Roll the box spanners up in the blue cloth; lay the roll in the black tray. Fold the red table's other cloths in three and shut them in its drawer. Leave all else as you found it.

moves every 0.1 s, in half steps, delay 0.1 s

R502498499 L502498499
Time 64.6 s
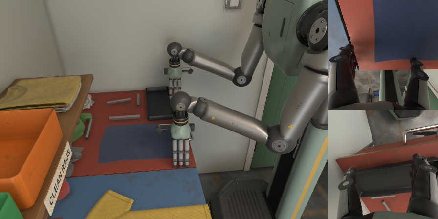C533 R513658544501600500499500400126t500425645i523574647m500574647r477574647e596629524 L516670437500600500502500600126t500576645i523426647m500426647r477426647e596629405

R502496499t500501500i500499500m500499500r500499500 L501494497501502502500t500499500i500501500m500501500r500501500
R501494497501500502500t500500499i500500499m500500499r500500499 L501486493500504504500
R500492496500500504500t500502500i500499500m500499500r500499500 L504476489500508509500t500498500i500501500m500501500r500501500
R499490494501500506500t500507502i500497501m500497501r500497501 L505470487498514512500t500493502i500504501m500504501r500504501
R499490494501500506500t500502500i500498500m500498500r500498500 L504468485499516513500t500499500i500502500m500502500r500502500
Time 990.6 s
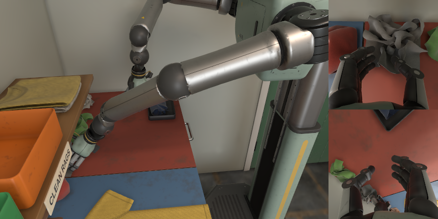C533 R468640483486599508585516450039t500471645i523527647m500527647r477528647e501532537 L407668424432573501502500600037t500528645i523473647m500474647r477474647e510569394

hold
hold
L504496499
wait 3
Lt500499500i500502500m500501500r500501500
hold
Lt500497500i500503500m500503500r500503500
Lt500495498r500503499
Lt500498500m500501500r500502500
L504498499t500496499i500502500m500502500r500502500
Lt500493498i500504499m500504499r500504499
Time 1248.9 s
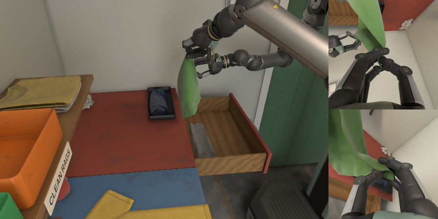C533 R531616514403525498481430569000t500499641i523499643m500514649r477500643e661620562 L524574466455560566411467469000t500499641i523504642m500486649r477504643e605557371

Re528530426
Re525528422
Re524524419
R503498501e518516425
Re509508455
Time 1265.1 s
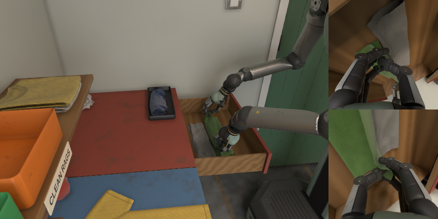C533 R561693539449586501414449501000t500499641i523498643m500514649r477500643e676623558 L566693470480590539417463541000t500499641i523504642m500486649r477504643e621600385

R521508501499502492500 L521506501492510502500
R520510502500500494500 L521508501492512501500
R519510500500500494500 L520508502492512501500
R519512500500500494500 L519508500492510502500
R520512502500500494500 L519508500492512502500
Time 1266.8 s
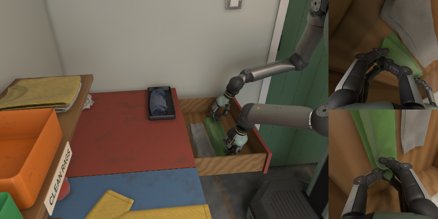C533 R573701540462593501407462502000t500499641i523498643m500514649r477500643e679624556 L579700472485595527431470566000t500499641i523504642m500486649r477504643e619600390

hold
Rm500482493
Rt500506497i500502500m500485494r500502501 L502500499t500495498i500497502m500516494r500497501
Rt500496501i500508502m500492496r500507503 Lt500505502i500490504m500509496r500491503
Rt500489504i500512504m500497498r500511504 L504498499t500513504i500486505m500504497r500486504
Rt500488504i500511503r500510503 Lt500515504i500488503m500503497r500486503
R504498499t500488504m500498498 L502498499t500514504m500503497r500490502
Rt500493501 Lr500496500
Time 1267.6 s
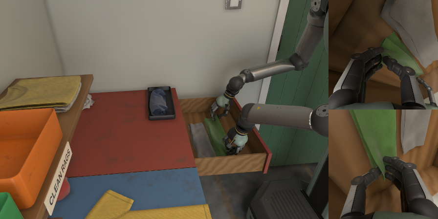C533 R573701540462593501407462502003t500490644i523510646m500511647r477510646e679624556 L579700472485595527431470566002t500509644i523491646m500489647r477491646e619600390

Rt500498500i500501500 Lt500503501i500498500r500499500
Rt500499499i500501500m500502500r500501500 Lt500501500i500498500m500498500r500499500
Rt500498500i500502500m500503501r500503500 Lt500501499i500497500m500496500r500498500
Rt500498500
Ri500502500m500502500 Lt500501500
Rm500502500 Lt500501500i500498500r500498500
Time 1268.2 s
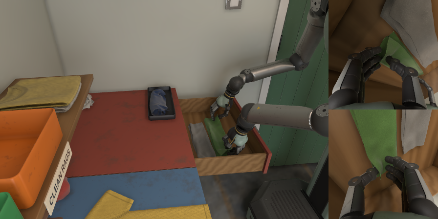C533 R573701540462593501407462502010t500485645i523513647m500513647r477514646e679624556 L579700472485595527431470566011t500515645i523487646m500487646r477487646e619600390

Rt500497500i500503500m500503500r500503500 Lt500503500i500497500m500497500r500497500
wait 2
Lt500502500i500498500r500498500
Rt500497500i500503500m500503500r500503500 L504500499t500503500i500497500m500497500r500497500
hold
L502498499
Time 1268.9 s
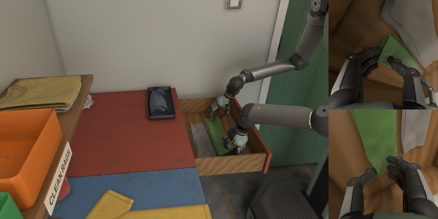C533 R573701540462593501407462502018t500481645i523517647m500517647r477518647e679624556 L579700472485595527431470566019t500519645i523483647m500482646r477483646e619600390

R504498499t500499500 Lt500502500i500498500r500498500
R504496501t500497500i500503500m500503500r500503500 L504496499t500503500i500497500m500497500r500497500
R507494502t500499500i500501500m500501500r500501500 L508496499t500502500i500498500m500499500r500498500
R509488503500500494500t500497500i500503500m500503500r500503500 L512490498t500503500i500498500m500497500r500498500
R512482505501498489500t500499500i500501500m500501500r500501500 L513484496t500502500
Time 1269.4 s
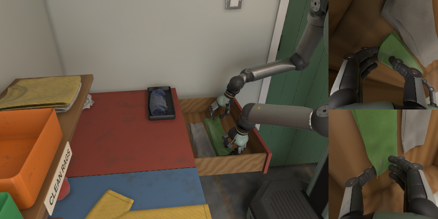C533 R574701541463593501407463502024t500478645i523520647m500520647r477520647e680623556 L580700472485595527431470566025t500522645i523479647m500480646r477479647e619600390

R508474506t500498500i500502500m500502500r500502500e494504496 L513480494500502500500i500498500r500498500
R508472506500500500500e505500503 L511476496500504500500t500501500
R508470504499500503500 L508470498501504502500
R506468500499500504500i500501500 L505470496501506502500
R504468501501500504500t500499500m500501500 L505472496498506501500
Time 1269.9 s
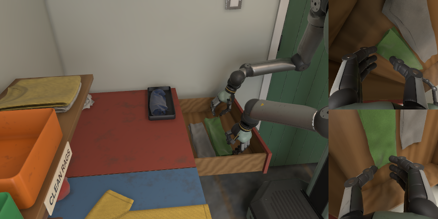C533 R576693542465594500406465501028t500476645i523522647m500522647r477522647e682624555 L582693471485595528434470569029t500524645i523477647m500478646r477477647e619598385

R503472501501500504500 L503474495498504501500t500501500m500499500
R502476499 L503476497500504500500
R502482499499500503500 L503482497500504500500
R502488499 L502488499
hold
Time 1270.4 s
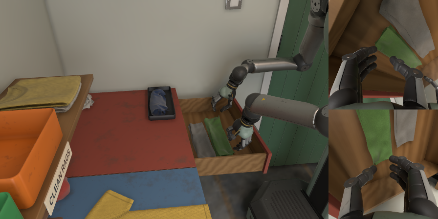C533 R576688543462593500407462501029t500476645i523522647m500523647r477522647e683624554 L583688471486595528436470571030t500525645i523477647m500477646r477477647e618596384

hold
R502498499
L501498497
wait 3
R499488498501500502500i500501500r500501500 L501486497501502504500
R499476496502500506500t500499500m500501500 L502470493502504506500t500501500i500499500r500499500
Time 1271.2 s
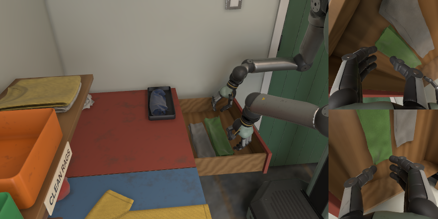C533 R576687543462592500408462501029t500476645i523523647m500523647r477523647e683624554 L583687470485595528437469571030t500525645i523477647m500477646r477477647e617596383

R496468495501500508500 L501458491501506510500
R496464493499500511500i500501500r500501500 L501452489502508512500i500498500m500499500r500498500
R494458494500500513500 L501446489504510513500t500501500
R494454494501500515500t500499500i500501500m500501500r500501500 L499442485504512513500t500501500m500498500
R494452494501500515500 L501440485503512516500i500499500r500499500
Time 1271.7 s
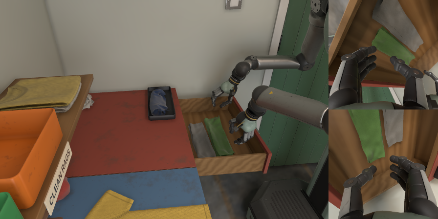C533 R574678542454589500411454501031t500475645i523524647m500524647r477524647e686623555 L582675468478592532445462574032t500526645i523476647m500476646r477476647e617592376

R491452492501500515500 L501440485503512516500t500501500i500499500r500499500
R492452494502500514500t500499500i500501500r500501500 L502442480503512516500t500501500
R494454494502500514500 L505446475502510514500t500501500i500499500m500499500r500499500
R491454492501500515500t500499500i500501500m500501500r500501500 L507452468501508516500t500501500
R489456491498500513500 L510456459499508517500
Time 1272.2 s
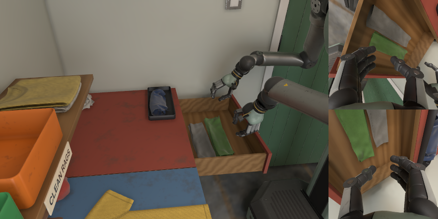C533 R571664540442581501419442501033t500474645i523525647m500524647r477525647e691621558 L582658462467587537461452579035t500527645i523474647m500474646r477474647e620584362

R484458488495504512500t500499500i500501500r500501500 L512460452499508517500
R480460483494506513500 L511460450501506516500t500501500i500499500r500499500
R477464480491506511500t500499500m500501500 L513464450501506516500
R475466481491506511500e485506494 L513464450500506519500
R473468481491508511500t500499500i500501500r500501500 L513464450500508519500
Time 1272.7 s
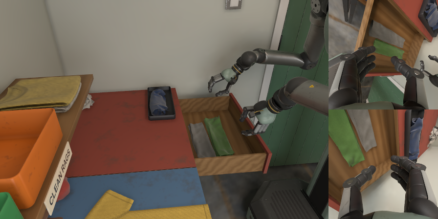C533 R566655536434575499425434507035t500473645i523526647m500525647r477526647e690622556 L585649450457582539473448581036t500528645i523474647m500474646r477474647e628579349

R473468481491508511500 L512462452499508517500t500501500m500499500
R472468480491508511500m500501500 L513462450499506517500
R472468480491508511500 L513462450501506516500i500499500r500499500
R474468479491508511500t500499500i500501500r500501500 L514464451501508516500m500499500
R475466481491508511500 L512462452500508519500
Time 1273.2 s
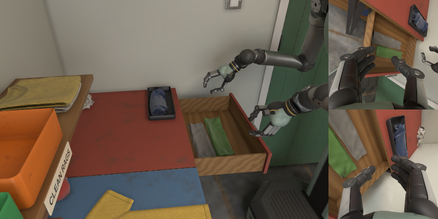C533 R557646530426567499434428520037t500472645i523527647m500527647r477527647e685625553 L588637435446573542488445582038t500528645i523473647m500473646r477473647e647571331

R475468481491506511500 L512464452500506519500
R473470481491506511500 L512464452501506516500t500501500m500499500
R475472483491508511500t500499500m500501500r500501500 L511466456501506516500
R478474484491508511500 L510470461499506517500
R484478488492504509500 L510476467500504513500
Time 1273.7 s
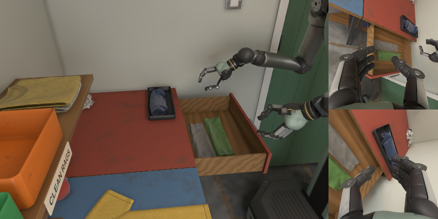C533 R550638525420560499442424529038t500471645i523527647m500527647r477527647e681626550 L590629424438565545501444583039t500529645i523473647m500472646r477473647e663563323

R487482492496502506500 L507480475501504508500
R492488496 L504486486
hold
hold
hold
hold
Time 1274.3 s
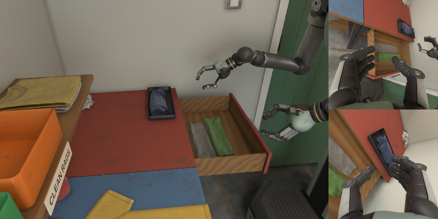C533 R547635523418558498445423532039t500471645i523527647m500527647r477528647e678626549 L591625419436562546506444583039t500529645i523473647m500472646r477473647e672558320

hold
R501500502 L503500503
R501500504
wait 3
B502500500
B509500500
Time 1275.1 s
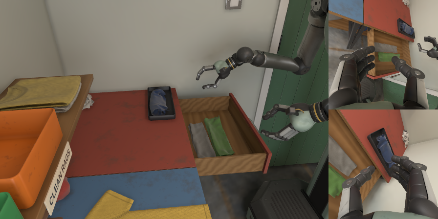C533 R547635524418557498445423532039t500471645i523527647m500527647r477528647e678626549 L591625419436562546506444583039t500529645i523473647m500472646r477473647e671558321

B518500500
B528500500
L492502502500500500500 B537500500
B545500501
L498500501 B551500501
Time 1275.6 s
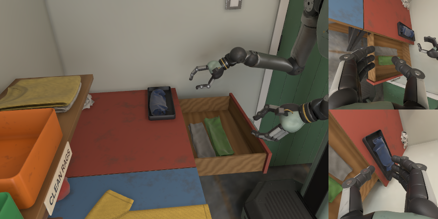C533 R536635523418557498445423532039t500471645i523527647m500527647r477528647e667626548 L580625418436561546506444583039t500529645i523473647m500472646r477473647e660558320

B556500500
B558500500
B561500501
B561500501
B559500500
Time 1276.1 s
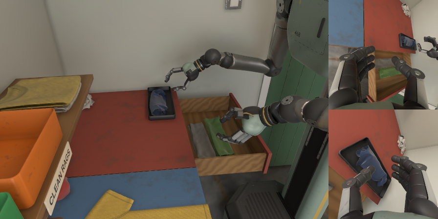C533 R505636520418558498445423532039t500471645i523527647m500527647r477528647e636626545 L549625416436561546506444583039t500529645i523473647m500472646r477473647e630558317

B555500500
B551500501
B544500501
B537500500
B528500500
